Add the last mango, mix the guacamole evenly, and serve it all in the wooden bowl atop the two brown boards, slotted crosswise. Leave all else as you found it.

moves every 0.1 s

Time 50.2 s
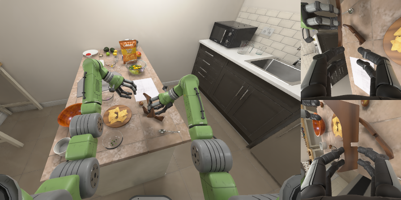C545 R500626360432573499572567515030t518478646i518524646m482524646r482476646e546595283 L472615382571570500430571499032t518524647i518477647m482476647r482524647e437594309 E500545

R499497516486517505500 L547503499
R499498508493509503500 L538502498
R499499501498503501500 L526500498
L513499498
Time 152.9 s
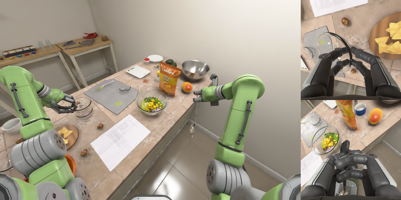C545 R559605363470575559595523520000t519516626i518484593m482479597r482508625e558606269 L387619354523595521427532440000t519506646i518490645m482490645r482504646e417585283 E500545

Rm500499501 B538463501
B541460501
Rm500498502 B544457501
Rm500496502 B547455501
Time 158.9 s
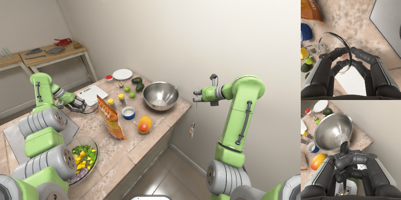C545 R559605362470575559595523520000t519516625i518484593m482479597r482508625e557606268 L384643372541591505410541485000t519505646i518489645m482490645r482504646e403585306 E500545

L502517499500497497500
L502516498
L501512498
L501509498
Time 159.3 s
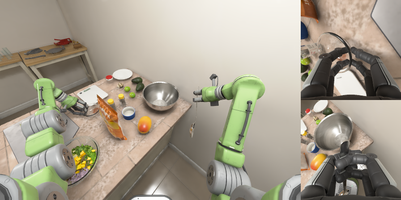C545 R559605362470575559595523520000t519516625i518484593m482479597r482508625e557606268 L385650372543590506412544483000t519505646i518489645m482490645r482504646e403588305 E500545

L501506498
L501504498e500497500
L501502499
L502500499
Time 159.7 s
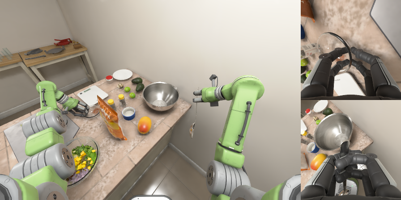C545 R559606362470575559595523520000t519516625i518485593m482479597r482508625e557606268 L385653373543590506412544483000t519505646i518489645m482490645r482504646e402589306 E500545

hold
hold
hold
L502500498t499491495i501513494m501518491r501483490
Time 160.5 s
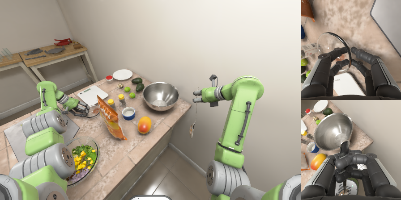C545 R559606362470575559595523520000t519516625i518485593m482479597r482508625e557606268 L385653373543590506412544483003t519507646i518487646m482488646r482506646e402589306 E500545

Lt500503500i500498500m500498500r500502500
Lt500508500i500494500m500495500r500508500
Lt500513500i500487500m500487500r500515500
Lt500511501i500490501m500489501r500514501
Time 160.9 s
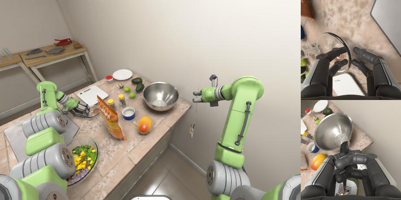C545 R559606362470575559595523520000t519516625i518484593m482479597r482508625e557606268 L385654373543590506412544483017t519515646i518482646m482483646r482513646e403589306 E500545

L501498498t500507501i500495501m500494501
Li500501501m500500501
Li500502500
hold
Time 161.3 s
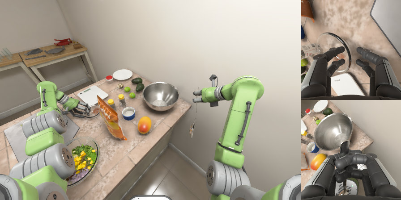C545 R559606362470575559595523520000t519516625i518484593m482479597r482508625e557606268 L385654373543590506412544483028t519521647i518477647m482477647r482522647e402589306 E500545

hold
hold
hold
hold
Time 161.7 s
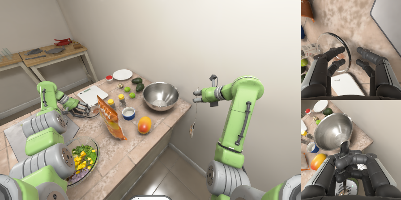C545 R559606362470575559595523520000t519516625i518485593m482479597r482508625e557606268 L385654373543590506412544483028t519522647i518478647m482478647r482522647e403589306 E500545

hold
hold
hold
hold
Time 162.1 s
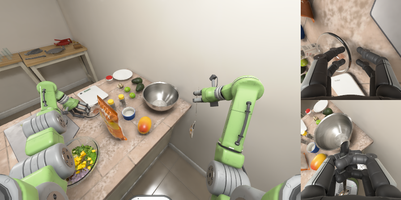C545 R559606362470575559595523520000t519516624i518485593m482479597r482508625e557606268 L385654373543590506412544483028t519522647i518478647m482478647r482522647e402589306 E500545

hold
R506492498500501500500 L500494498t500506500i500495500m500495500r500506500
R512485496500503500500 L498489498t500507500i500493500m500493500r500507500
R523482494500505500500e509496509 L496481497t500506500
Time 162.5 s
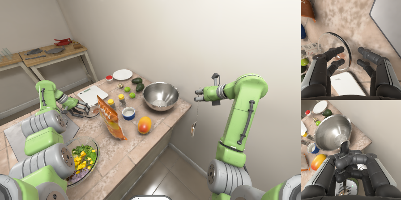C545 R561603362471575560596523518000t519516624i518485593m482479597r482508625e558605269 L384652372543590506412544483036t519526647i518474647m482474647r482526647e402588306 E500545

R532485493500507500500 L495474497
R537496492499509500500 L494466497
R535510492499509500500e504498499 L495461498501499499500e495479501
R526516493500506500500 L506461504503494495500e498490497
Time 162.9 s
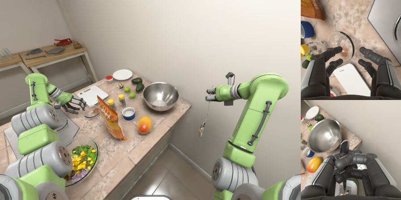C545 R575602359478575562597523507000t519516625i518484593m482479597r482508625e562605268 L381639372544590507412544483042t519529647i518471647m482471647r482529647e400580305 E500545

R516516495501504500500 L519463510506488490500e503500493
R508510497 L528466514507484486500e507510489
L532466516508483484500e510515488
L534467516509483484500
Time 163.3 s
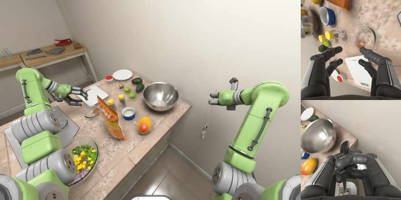C545 R580606358480574564597523503000t519516625i518484593m482479597r482508625e562608266 L391624379555579526426561470042t519529647i518471647m482471647r482529647e403584301 E500545

R500500499 L534466516509482484500
L534466516509482483500
L533467516509483484500
L528473513507486487500
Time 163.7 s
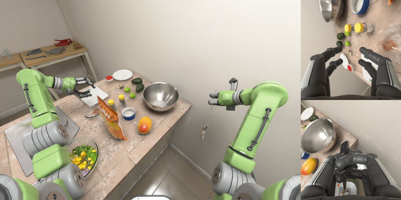C545 R580606358480574564597523503000t519516625i518485593m482479597r482508625e562608267 L405609387560561551451579463042t519529647i518471647m482471647r482529647e411592295 E500545

L520480510506490490500
L511490505504495494500
L503497501
hold
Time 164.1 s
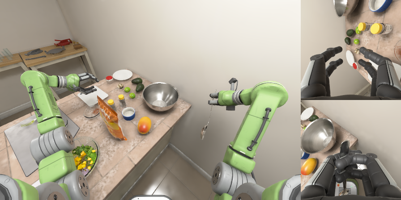C545 R580607358480574564597523503000t519516624i518485593m482479597r482508625e562608267 L411604391560553560462585463042t519529647i518471647m482471647r482529647e414596292 E500545

hold
hold
hold
L501500499
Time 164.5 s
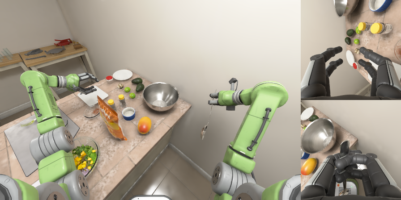C545 R580606358480574564597523503000t519516624i518485593m482479597r482508625e562608266 L411604391561553560462585464042t519529647i518471647m482471647r482529647e414596292 E500545

hold
L500500499
hold
hold
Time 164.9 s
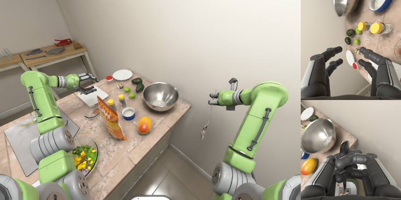C545 R580606358480574564597523503000t519516625i518485593m482479597r482508625e562608266 L410604391561553560462585464042t519529647i518471647m482471647r482529647e414596292 E500545

hold
B498501501
B493505505
B486510512
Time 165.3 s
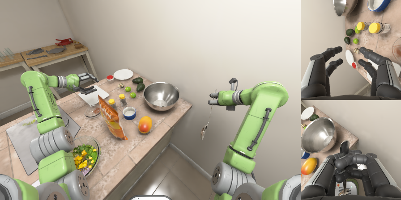C545 R579607358480575564597523503000t519516626i518484593m482479597r482508625e561608266 L410604390560553560462585463042t519529647i518471647m482471647r482529647e413596292 E500545

B479515518
Ri500493499m500499501 L496498495 B472520524
B465525529
Rm500498502 B458529534
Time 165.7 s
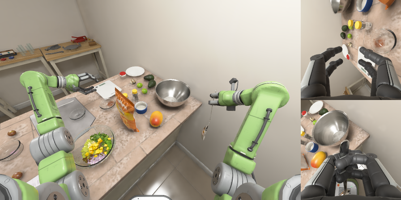C545 R579607358480574564597523503000t519516625i518485593m482480597r482509625e563608267 L410604390560553560462585463042t519529647i518471647m482471647r482529647e416596295 E500545

Rm500496503 B454532538
Rm500495501 B450534542
Rm500494500 B447536545
B444537546
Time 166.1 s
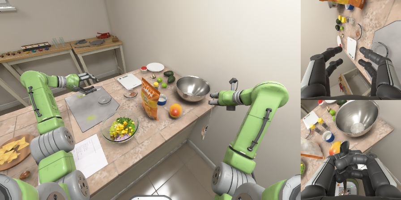C545 R580606358480575564597523503000t519516625i518485593m482479597r482508625e565608267 L411604390561553560462585463042t519529647i518471647m482471647r482529647e417596296 E500545

B442539548
B442539548
Rm500499501 B443538547
B444537546
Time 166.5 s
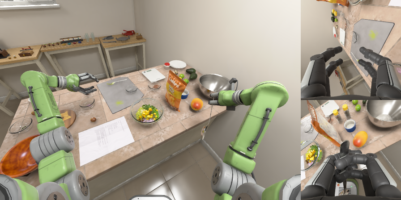C545 R580606358481574564597522503000t519516624i518485593m482480597r482508625e566608268 L411604391561552560462585464042t519529647i518471647m482471647r482529647e418596297 E500545

Rm500498502 B446536544
Rm500496502 B450534541
Rm500495501 B455531537
Rm500494500 B461527533
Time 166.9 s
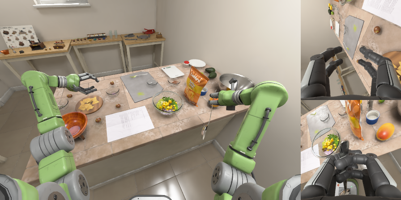C545 R580606359481574564597522503000t519516625i518485593m482480597r482509625e565608269 L411604391561552560462585464042t519529647i518471647m482471647r482529647e417596297 E500545

B467523528
Rm500498501 B473519523
Rm500497502 B480514517
B488509511
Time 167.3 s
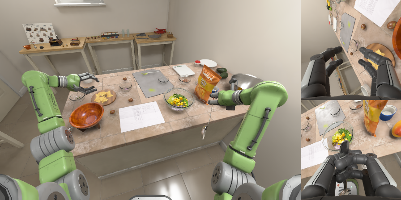C545 R580606359481574564597522503000t519516625i518484593m482479597r482508625e564608268 L411604391561552560462585464042t519529647i518471647m482471647r482529647e416596295 E500545

Rm500496502 B495504505
Rm500495501
Rm500494500
hold
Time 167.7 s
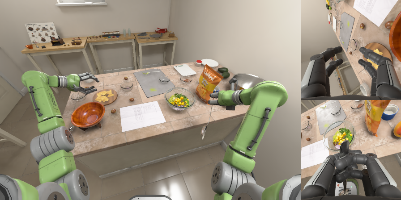C545 R580607359480575564597523503000t519516625i518485593m482479597r482508625e562608266 L411604391560553560462585463042t519529647i518471647m482471647r482529647e413596292 E500545

hold
Rm500499501
Rm500498502
hold
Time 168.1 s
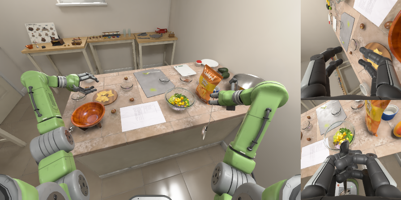C545 R580606358480574564597523503000t519516625i518485593m482480597r482509625e562608267 L411604391561552560462585464042t519529647i518471647m482471647r482529647e414596293 E500545

Rm500496503
R501500500m500495502
Rm500495501 L502499499
R498492503502501499500 L511501498500502500500
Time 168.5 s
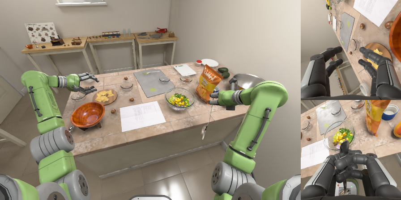C545 R580606359481574564597523503000t519516624i518485593m482479597r482508625e562608266 L411604391561553560462585464042t519529647i518471647m482471647r482529647e414596292 E500545

R495484510504503497500m500498501 L523504497500504500500
R491476520507506494500 L537508497500507500500
R487471528510507492500m500497502 L549511497500510500500
R485470532512508491500m500496502 L555512497500511500500
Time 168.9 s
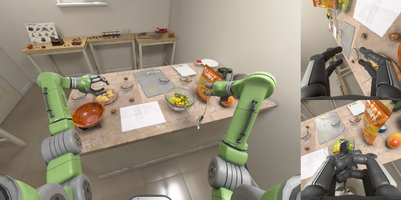C545 R575596369493567573599513497000t519516625i518485593m482480597r482509625e560608271 L429608390567553552458585468042t519529647i518471647m482471647r482529647e420599293 E500545

R484471534513509490500m500495501 L556513497500511500500
R483473535514510490500m500494500 L555513496500511500500
R482475536514510489500 L554512496500511500500
R481478538514510489500m500499501 L555512496500511500500
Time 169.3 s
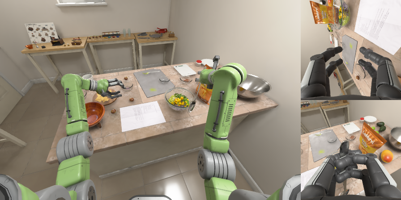C545 R568584385514552584599499484000t519516626i518484593m482479597r482508625e554609280 L453614389574553541453585475042t519529647i518471647m482471647r482529647e429604293 E500545

R481481540515510489500i500493499m500498502 L555512497500511500500
R481486541516510488500 L555512497500511499500
R481490541516511488500m500496503 L554512497500511499500
R484495534513509490500m500495501 L555512496500511500500
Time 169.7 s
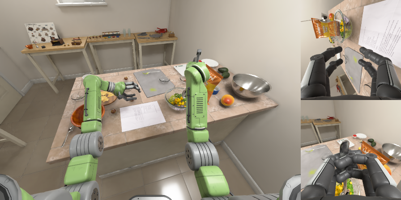C545 R561579403534529589594489468000t519516625i518485593m482479597r482509625e545611288 L477620387580553528450585483042t519529647i518471647m482471647r482529647e438606295 E500545

R488499524510506492500 L554512496500511500500
R494501512506503495500 L545509496500509500500
R498500503503501498500 L532506497500506500500
Ri500493499m500499501 L517503497500503500500
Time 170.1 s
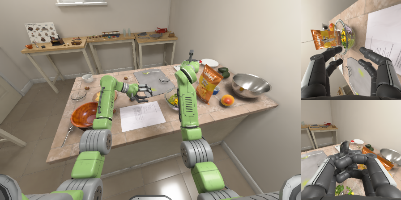C545 R559579408539521590592486463000t519516625i518485593m482479597r482508625e541612291 L494624386583553518448585489042t519529647i518471647m482471647r482529647e445606298 E500545

Rm500498502 L505500498
Rm500497503
Rm500496502
Rm500495501
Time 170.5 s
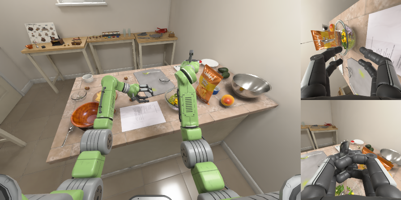C545 R559579409539520590592486463000t519516624i518485593m482480597r482509625e541613291 L495624386583553518448585489042t519529647i518471647m482471647r482529647e446606299 E500545

Rm500494500
hold
Rm500499501
Ri500493499m500498502 L499499498
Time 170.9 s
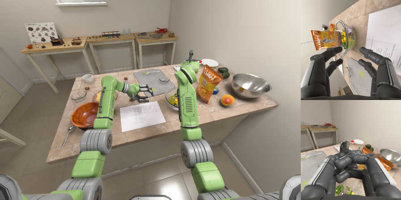C545 R559579409539520590592486463000t519516625i518485593m482480596r482509625e541613291 L495624386583553518448585489042t519529647i518471647m482471647r482529647e446606299 E500545

hold
Rm500496502
Rm500495501 L500499499
R503501501500503500500
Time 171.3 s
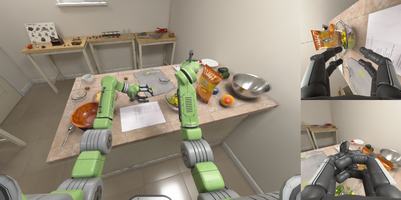C545 R559579409539520590592486463000t519516625i518485593m482479597r482509625e541613291 L495624386583553518448585489042t519529647i518471647m482471647r482529647e446606299 E500545

R509504506500509501500
R513507510501513501500
R514508511501514501500m500499501
R515508511501514501500m500498502
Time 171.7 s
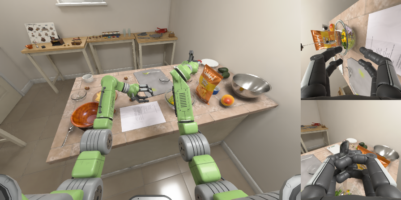C545 R565582413555520581583487446000t519516625i518485593m482480596r482509625e540610296 L495624386583553518448585489042t519529647i518471647m482471647r482529647e446606299 E500545

R515507510501515500500m500497503
R515507510500515500500m500496502
R515508510500515501500m500495501
R508515504504512498500m500494500
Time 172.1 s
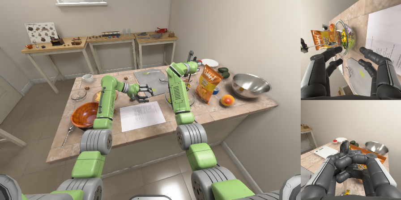C545 R572586418572519567569488429000t519516625i518485593m482479597r482509625e538604304 L495624386583553518448585489042t519529647i518471647m482471647r482529647e446606299 E500545

R491531492512506492500
R481541486513501490500m500499501
R486535490507499495500m500498502
R495525496501500500500m500497504
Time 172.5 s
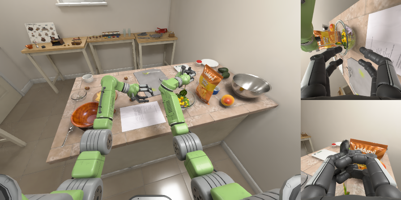C545 R567600414574505567567491426000t519516625i518485593m482480596r482509624e536616299 L495624386583553518448585489042t519529647i518471647m482471647r482529647e446606299 E500545

R499520497498500503500m500496502r500509492
R498516493497500503500m500495501
R496513487496500503500m500494500r500509491
R493510481495500504500
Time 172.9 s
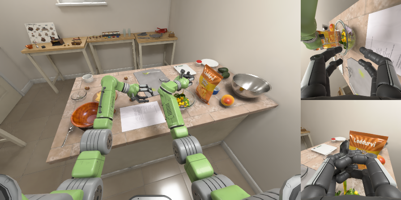C545 R565607411574513566567491427000t519516625i518485593m482479596r482509624e535618297 L495624386583553518448585489042t519529647i518471647m482471647r482529647e446606299 E500545

R488506477493500504500m500498503
R485499476493497504500t500513487i500493499m500498503r500511490
R485489478494492503500t500512488i500493499m500499502r500512488
R488476484496489502500m500499500
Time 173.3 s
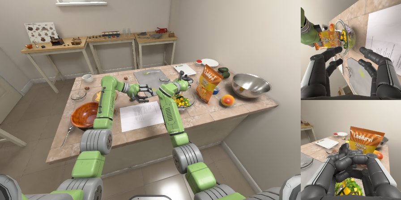C545 R559605402568520570573489433000t519517624i518485590m482478598r482506626e534621289 L495624386583553518448585489042t519529647i518471647m482471647r482529647e446606298 E500545

R494465496498488501500t500511489i500493499
R500461510500488501500
R503463523503488501500m500499501
R503472532506489500500t500511489i500493499r500510491
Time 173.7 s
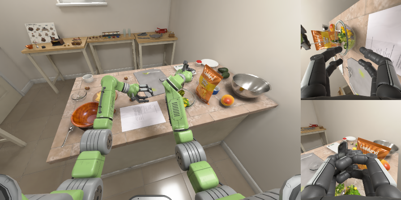C545 R559590409555518581583492445000t519517624i518486591m482480596r482509622e537617291 L495624386583553518448585489042t519529647i518471647m482471647r482529647e446606299 E500545

R501485535510489499500m500497503
R499501529511491500500m500496502
R497524514508493500500m500495501
R497535502505494499500i500493499m500494500
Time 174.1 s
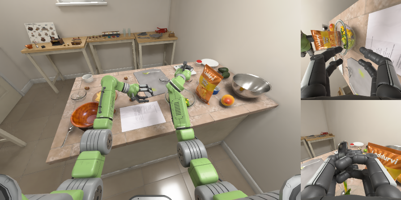C545 R557596419546507589589497455000t519517624i518485592m482480596r482510622e539619293 L495624386583553518448585489042t519529647i518471647m482471647r482529647e446606298 E500545

R498531498501497499500
R500522498499499500500i500493499m500498503
R500517498498500500500m500497504
R502515494496500499500m500497503
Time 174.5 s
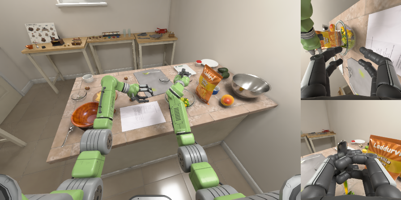C545 R557604419544510589590495456000t519516626i518485592m482480595r482510622e540623291 L495624387583553518448585489042t519529647i518471647m482471647r482529647e446606300 E500545

R504513487495500499500m500496502
R505510479494500499500i500493499m500495501r500509492
R505505473492500499500m500494500r500509491
R504498472491497499500
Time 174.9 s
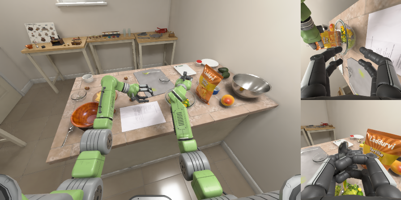C545 R558608409543519588590490458000t519517624i518485591m482478596r482507624e541625284 L495624386583553518448585489042t519529647i518471647m482471647r482529647e446606299 E500545

R502490474494491499500i500493499m500500501
R499476482497486499500i500493499
R496464495498485499500
R492460509500485501500
